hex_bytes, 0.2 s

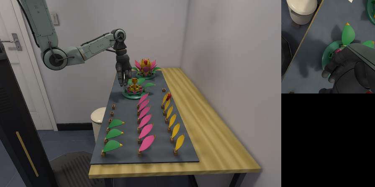R -109 386 861, 2 75 -66, 24 64 73, 24, tips 19 35 149, 31 78 150, 8 78 150, -13 49 79. Base. Camera 509, 0 47 88, 100 0 0

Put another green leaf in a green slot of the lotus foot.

75068D9B4852947974C9C800800800800800800800800800800800800800800800
